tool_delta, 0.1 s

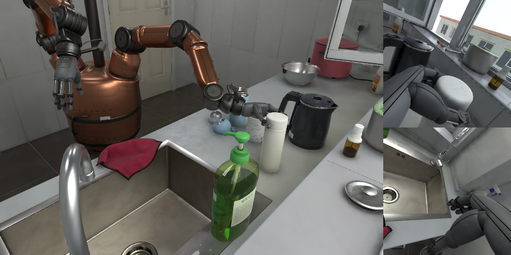R -322 331 713, 0 100 0, 2 0 -100, 81, tips 13 -10 103, 18 89 104, 3 90 105, -11 90 102. L 266 408 737, 53 26 -81, -84 0 -54, 64, tips 14 -1 104, 17 -77 105, 3 -79 105, -11 -80 102. Camera 575, 1 50 86, 100 -2 0

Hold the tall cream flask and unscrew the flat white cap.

R500500500 L493500504500502500516t499513498i500490499m500489500r500490500
